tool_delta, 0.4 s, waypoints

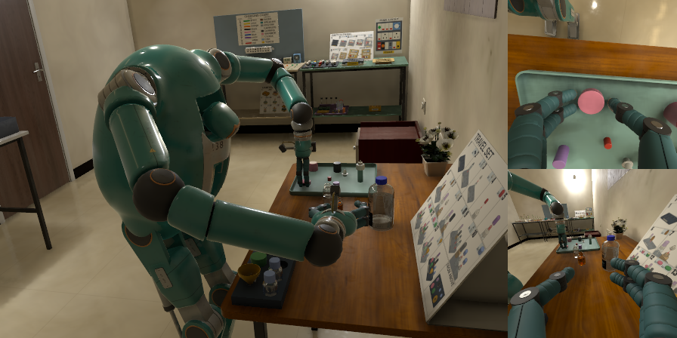R 162 437 905, 32 16 93, 95 0 -33, 51, tips 0 -34 145, 12 34 147, -12 33 146. L 131 567 1430, 1 100 -1, 23 0 97, 44, tips 0 31 145, 12 -30 146, -12 -30 146. Base. Camera 587, -3 34 94, 100 8 0

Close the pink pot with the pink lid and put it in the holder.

R500500500500500501501t500500500i500500499m500501500 L500500502500500500494t500497501i500504501m500505501 B499500500
